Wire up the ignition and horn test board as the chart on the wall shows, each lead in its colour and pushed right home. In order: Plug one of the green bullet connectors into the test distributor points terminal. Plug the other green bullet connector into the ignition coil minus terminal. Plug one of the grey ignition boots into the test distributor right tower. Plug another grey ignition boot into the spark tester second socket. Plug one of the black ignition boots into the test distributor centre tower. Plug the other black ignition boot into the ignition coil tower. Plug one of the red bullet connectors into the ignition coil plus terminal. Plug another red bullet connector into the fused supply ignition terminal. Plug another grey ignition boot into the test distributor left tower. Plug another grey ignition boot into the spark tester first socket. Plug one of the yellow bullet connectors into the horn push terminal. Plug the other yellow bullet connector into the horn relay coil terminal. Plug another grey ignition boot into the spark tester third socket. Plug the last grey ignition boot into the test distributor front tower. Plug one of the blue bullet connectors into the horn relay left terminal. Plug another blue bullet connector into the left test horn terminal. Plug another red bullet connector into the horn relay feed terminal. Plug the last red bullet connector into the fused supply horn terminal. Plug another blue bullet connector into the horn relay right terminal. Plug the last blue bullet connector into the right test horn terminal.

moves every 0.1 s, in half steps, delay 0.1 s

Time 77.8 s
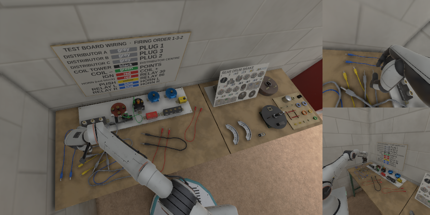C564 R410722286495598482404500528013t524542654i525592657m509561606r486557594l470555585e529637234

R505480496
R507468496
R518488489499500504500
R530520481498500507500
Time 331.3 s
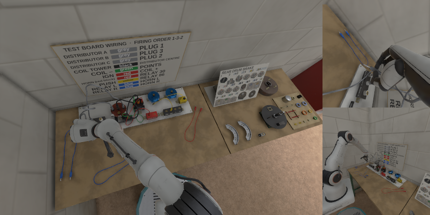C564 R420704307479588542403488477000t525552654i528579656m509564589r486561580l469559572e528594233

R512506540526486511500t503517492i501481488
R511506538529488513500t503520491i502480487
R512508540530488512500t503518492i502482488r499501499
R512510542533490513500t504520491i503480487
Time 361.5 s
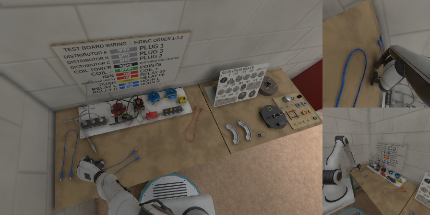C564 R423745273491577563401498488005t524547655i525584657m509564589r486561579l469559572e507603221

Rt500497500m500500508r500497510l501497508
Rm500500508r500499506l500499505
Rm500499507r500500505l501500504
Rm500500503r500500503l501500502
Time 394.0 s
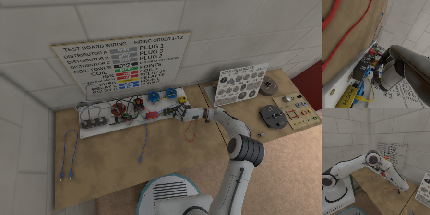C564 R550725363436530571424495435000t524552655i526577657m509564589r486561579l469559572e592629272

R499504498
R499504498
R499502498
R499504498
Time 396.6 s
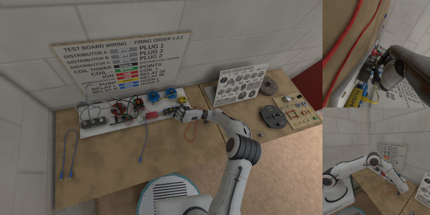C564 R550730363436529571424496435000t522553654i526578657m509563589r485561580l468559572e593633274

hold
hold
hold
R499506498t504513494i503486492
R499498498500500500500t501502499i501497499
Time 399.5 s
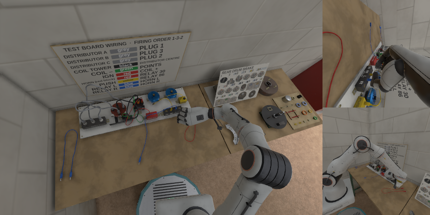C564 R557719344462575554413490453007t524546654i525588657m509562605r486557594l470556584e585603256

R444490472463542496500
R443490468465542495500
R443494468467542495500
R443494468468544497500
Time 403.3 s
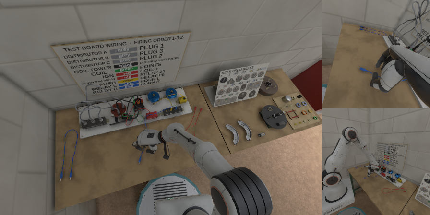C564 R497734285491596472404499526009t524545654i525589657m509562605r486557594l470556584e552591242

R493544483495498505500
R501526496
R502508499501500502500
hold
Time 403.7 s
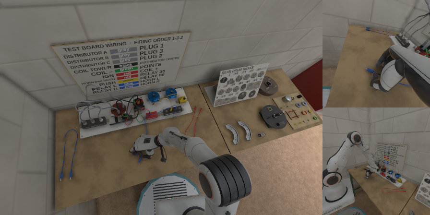C564 R494743280489594467403497522009t524545654i525589657m509562605r486557594l470556584e549596249

hold
hold
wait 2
R501498496
R498500492
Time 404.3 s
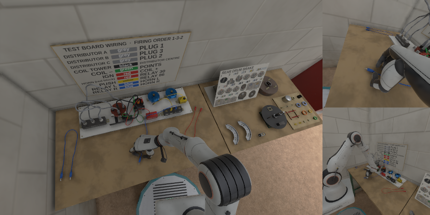C564 R494743280489594467402497522009t524545654i525589657m509562605r486557594l470556584e549596249

R497502490
R497502490498498501500
R497504488
R497504490
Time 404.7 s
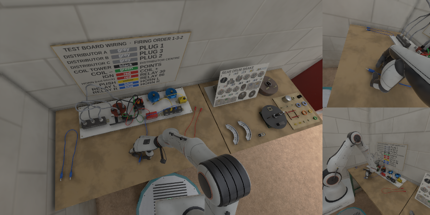C564 R493743278489594467402497521009t524545654i525589657m509562605r486557594l470556584e549596249

R497506490
R498508494
R501510496
R501508498
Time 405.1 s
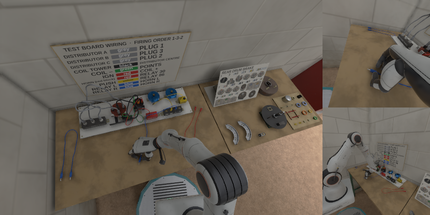C564 R492745276490594466402497521009t524545654i525589657m509562605r486557594l470556584e548597250

R501508498
R502508499
R502506499
R501498498
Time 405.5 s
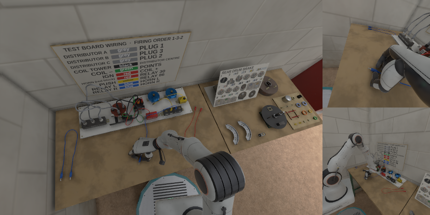C564 R492747276490594466402497521009t525545654i525589657m509562605r486557594l470556584e547598251

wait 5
R502500499t500499501
R502502499
hold
hold
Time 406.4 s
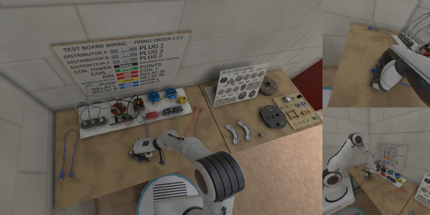C564 R492747276490594466402497521009t525545654i525588657m509562605r486557594l470556584e547598251

Rt499504501i500495500
hold
Ri501494500
Rt500503500i501494500
Ri501494500
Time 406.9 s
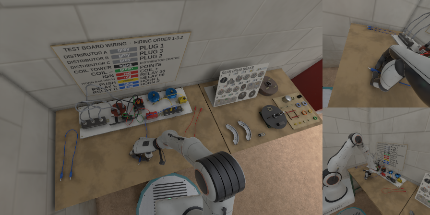C564 R492747276490594467402497521003t525548655i526583657m509562605r486557594l470556584e547598251

Rt499503500i500494500
Rt499503500i500494499
Rt500502498i501496497m499500499r500500499l500500499
Ri501497497m499500497r500501497l500500497
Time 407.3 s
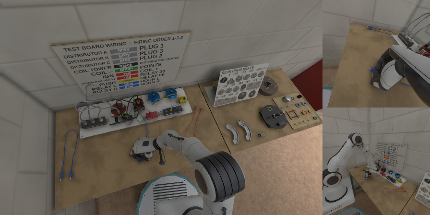C564 R492747276490594467402497521000t525550655i526578658m509562605r486557594l470556584e547598251

Rt500505498i501496498m500500496r500500496
Rm500500496r500501496l500500497
hold
hold
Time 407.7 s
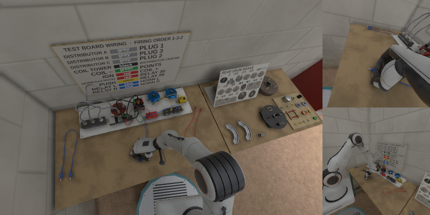C564 R492747276489594467402497521000t525551654i527576656m509562600r486558589l469556581e547598251

R502480501
R505456509504498501500
R515438537520496505500
R527434567533494507500t500505498i500496498m500500498r500500498l501501498
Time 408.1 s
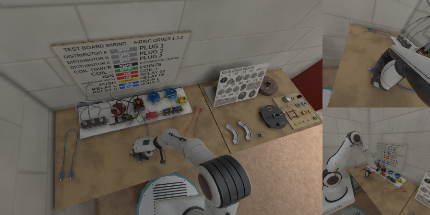C564 R493741278489595470402495520000t525551654i527577657m509562600r486558589l469556580e548596248

R535440588541492507500t501506498i501495498m500500497
R540450595545490506500i501494497r500501497l501501498
R542452596548490507500t501507497i501493497m500500498l500501498
R540450597548492507500
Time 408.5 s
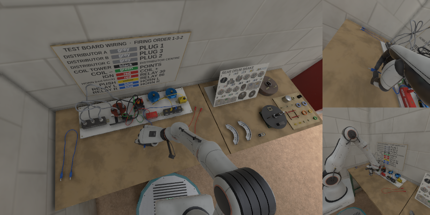C564 R500729299484599500402484511000t525551655i526577657m509562597r486559586l470557578e555590241

R540450597549492505500t501509496i502492496m500500498r499501498l500500498
R540452597549492505500
R538452595547492503500t501510495i502491495m500501497r500501498l501500498
R537448600549494503500
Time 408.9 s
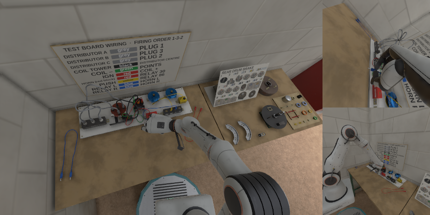C564 R507718323478591534403478497000t525551655i527576657m509562595r486559584l469557576e560588239

R535448600549494503500t501511495i501490495m500501497r500501498l500501499
R534452603551494502500
R526460607550496500500t501512494i501489494m500500498r499501498l500501499
R519468609550496500500
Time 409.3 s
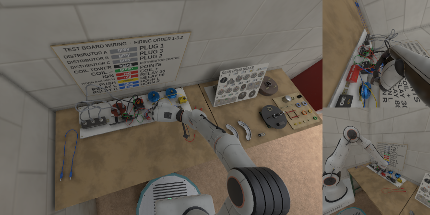C564 R514707347474573563404479484000t525551655i527576657m509564592r486560582l469558575e564590243

R505478613549496498500
R491494613549498498500t502513494m500501498r500501498l500501498
R478522610548498499500
R473550601545498498500
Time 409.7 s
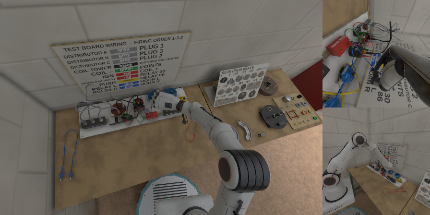C564 R513702374472546584404487475000t525552655i526576657m509564590r485561580l469560573e565599254

R479570571532500497500
R487574535516500499500
R495546510
R498516501502502501500t501513494i503487493
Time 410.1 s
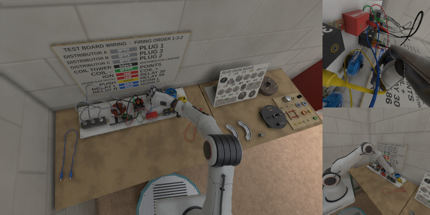C564 R510715388471531591404493472000t525552655i526576657m509564589r486561580l468560572e563616270

R499500496
R501500496500500500500t501509496i502490495r500500499
Rt500507497i499493496
hold
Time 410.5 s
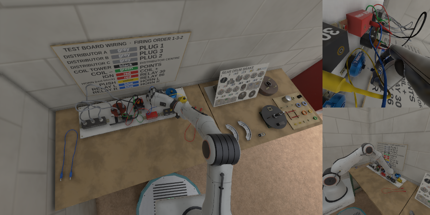C564 R509716388472529591404493473000t525551655i528576658m509564589r486561579l468560572e562618271

hold
R499498498
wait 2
R501498498
R503502495501500498500
R505504495503500495500
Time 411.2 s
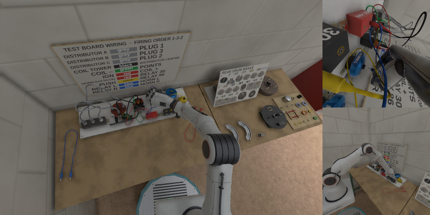C564 R509716388472530591404493473000t525551655i526576657m509564589r486561579l468560572e562618271

R503506495503500495500
R503504497503500497500
R501506498501500498500
R501504498
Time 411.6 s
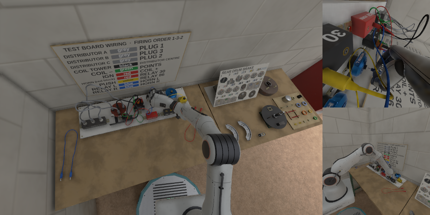C564 R510717387473529592404497472000t525551655i526576657m509564589r486561579l468560572e562618271

R501504498
R501504498
R501504498
R499502498
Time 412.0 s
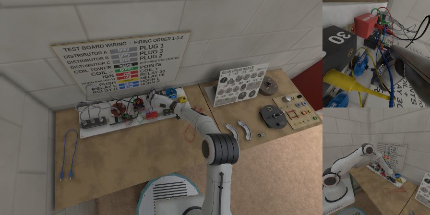C564 R510719387473529592404498472000t525551655i526576657m509564589r486561579l468560572e562619271

R499504498
R499504498
R501504498
R501498498t501509496i502491495
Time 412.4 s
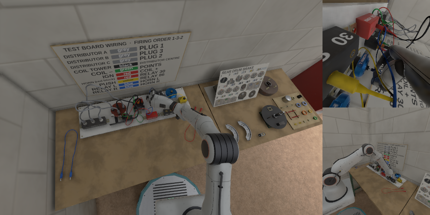C564 R510720387473529592404498472000t524551655i526576658m509564589r486561579l468560572e562619272

hold
hold
hold
hold
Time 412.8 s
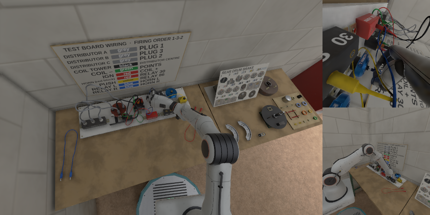C564 R510720387473529592404498472000t524551655i527576658m509564589r486561579l468560572e562619272

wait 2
R502502499t502511495i502489494
R502506499
R504510499t502514494i502487493
R503512497t502516492i503485491
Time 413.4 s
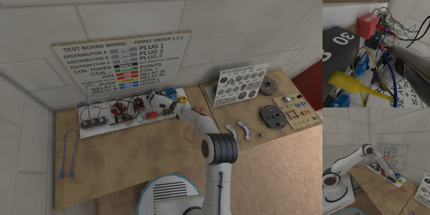C564 R510720387473529592404498472000t524551655i527576658m509564589r486561579l468560572e562620272

R503512497t503518491i504483489
R504514499t503520490i504481488
R502516499t504522488i505479486
R501518498t504522488i505478486
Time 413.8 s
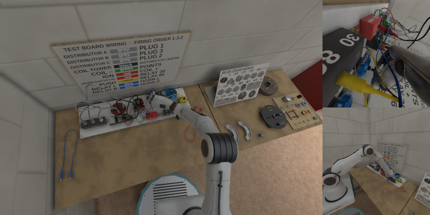C564 R510722388473528592404498472000t523552655i526576658m509564589r486561579l468560572e562621273

R503520497
R503522497
R502520499
R502522499
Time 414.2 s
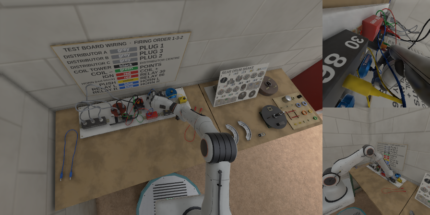C564 R510723387473528592404498472000t522552655i526576658m509564589r486561579l468560572e562622273

hold
hold
R502508499500500500500
R502496499t505515492i503485490m500500503r500499502l501498503
R502494499t504503497i501499496m500498509r500497509l501498504
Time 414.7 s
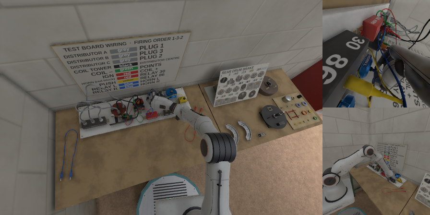C564 R510723387473528592404498472000t521552655i526576658m509564589r486561579l468560572e562622273

R501496498t502495500i499509498m500499511r500499509l501497510
R504496491494500500500t501493501i497511499m500500509r500498511l501498506
R504488486486500496500t501493501i497510501m500500508
R507476479475500493500t500497500i498503500m500499505l500500502
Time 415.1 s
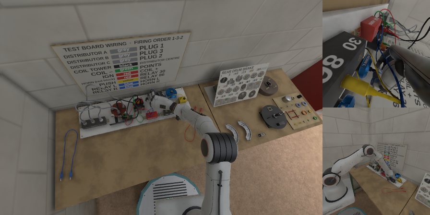C564 R510723387473532591404497472006t524547655i526586656m509563601r486558591l469556581e562621273

R508468469466500491500i499500500
R513454457459500489500i500499500l501500503
R518450447457500487500l501500502
R519450451471502492500
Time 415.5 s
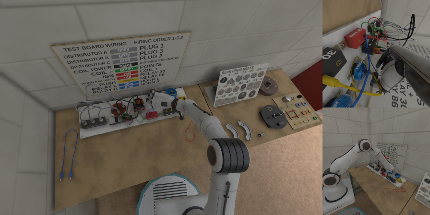C564 R513717378476555580404498472008t524546654i525588657m509562605r486557594l470556583e563610265

R519454459487506499500l500499501
R531452464493520512500
R546446470493536525500
R554454485492544529500
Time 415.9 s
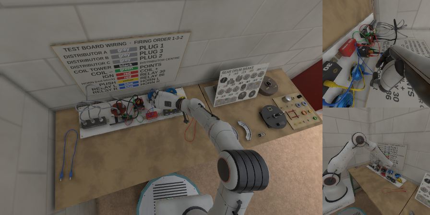C564 R519707370482563575402491484008t524546654i525588657m509562605r486557594l469555585e564599254

R558470498492548531500
R558484506492550531500
R559488504494550531500
R561490501497550532500
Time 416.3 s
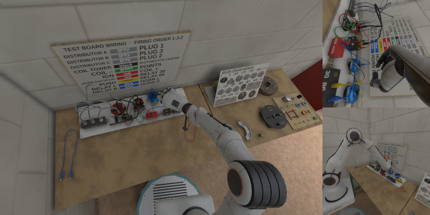C564 R532701370494565575407468520008t524546654i525588657m509562605r486557594l469555585e567593247

R560494498499550532500
R557498496499550532500
R555500495501550531500
R553506497500552529500
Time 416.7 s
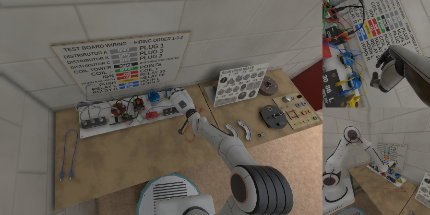C564 R545700369504568574431449551008t524546654i525588657m509562605r486557594l469555585e567591244

R553508497500552529500
R551512498499552527500
R551514498499552527500
R547518497498552530500
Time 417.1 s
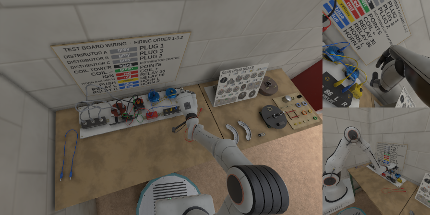C564 R557702369515571569468438571008t524546654i525588657m509562605r486557594l469555585e565591244

R545520498498552530500
R546522499500552529500
R544524500500552529500
R543526498500552529500
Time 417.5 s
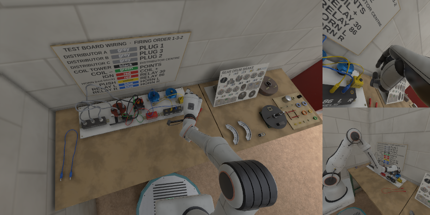C564 R567707369521577561512436576008t524546654i525588657m509562605r486557594l469555585e561593246

R541526497500552529500
R541528497502552529500
R539528497501552527500
R538528495499552527500
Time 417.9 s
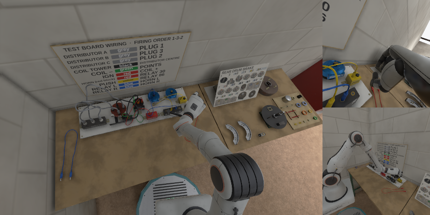C564 R576714368524582552554444563008t524546654i525588657m509562605r486557594l469555585e557596251

R536528494499552527500
R536528494500552529500
R536528494500552529500
R540526495500552529500
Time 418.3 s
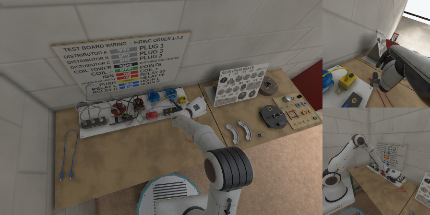C564 R584720367523587544584460536008t524546654i525588657m509562605r486557594l469555585e555601256

R542526494500550529500
R543526492500550529500
R545524491502552530500
R545526491502552530500
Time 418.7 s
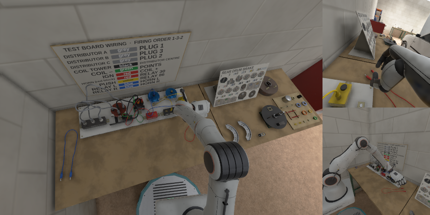C564 R593726365518591537598481500008t524546654i525588657m509562605r486557594l469555585e557605261

R545530491502550530500
R539540491504548530500
R535548492504544528500
R524552495502530520500
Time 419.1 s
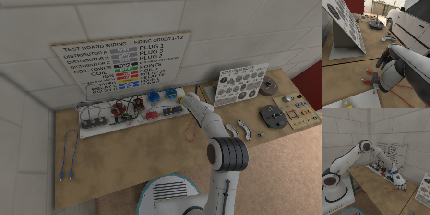C564 R601734364510593535593504463008t524546654i525588657m509562605r486557594l469555585e563611266

R510546497501514510500
R501528498
hold
hold
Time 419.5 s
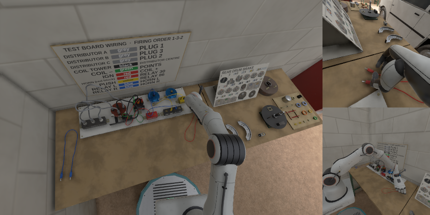C564 R603743364507593535588511454008t524546654i525588657m509562605r486557594l469555585e566618271

hold
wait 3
R502498499500502500500t500499500i500501500
R505500503
R506502507500504500500
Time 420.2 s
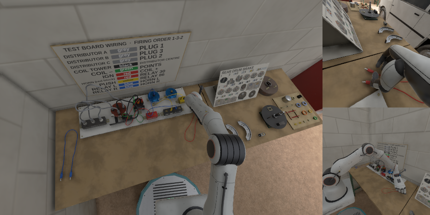C564 R604742364507593535588511453008t524545654i525588657m509562605r486557594l469555585e566618271

R506504507500504500500
R505504505500504500500
R505504505500504500500
R505508503
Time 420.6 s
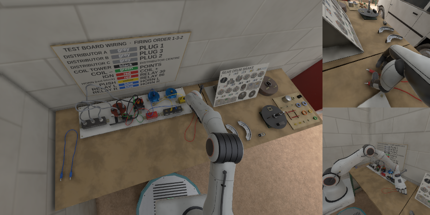C564 R605743365508594534586510451009t524545654i525589657m509562605r486557594l469555585e567620272

R502508501500502500500
R502508499
R502508499
R501508498
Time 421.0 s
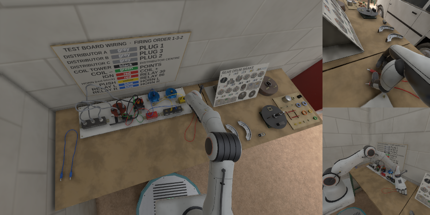C564 R605746366509594534586510450009t524545654i525589657m509562605r486557594l469555585e567623274

R499506498
R499506498
R499508498
R499498498
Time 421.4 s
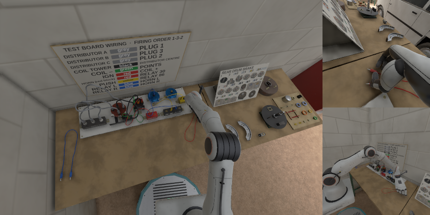C564 R606747366509594534586510450009t524545654i525588656m509562605r486557594l469555585e567623274

hold
hold
hold
hold
